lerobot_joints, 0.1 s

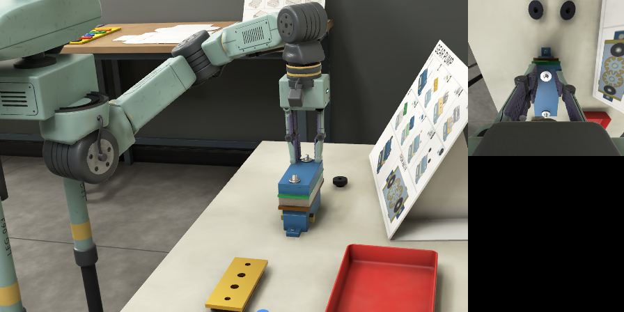R joints -72 108 69 106 66 104 49, 649 111 971, 0 -1 -100, 100 0 0, 31. Torso joints 574. Base. Camera 920 -1076 1406, -31 89 -34, 95 31 -7
{"j1.pos": -71.6, "j2.pos": 107.8, "j3.pos": 68.9, "j4.pos": 105.6, "j5.pos": 66.3, "j6.pos": 104.1, "j7.pos": 49.5, "grip.pos": 26, "t1.pos": 573.7, "forward.pos": 0.0, "left.pos": 0.0, "turn_left.pos": 0.0}

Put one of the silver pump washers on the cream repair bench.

{"j1.pos": -71.6, "j2.pos": 107.7, "j3.pos": 69.0, "j4.pos": 105.7, "j5.pos": 66.4, "j6.pos": 104.0, "j7.pos": 49.5, "grip.pos": 10, "t1.pos": 573.8, "forward.pos": -0.1, "left.pos": 0.0, "turn_left.pos": 0.0}
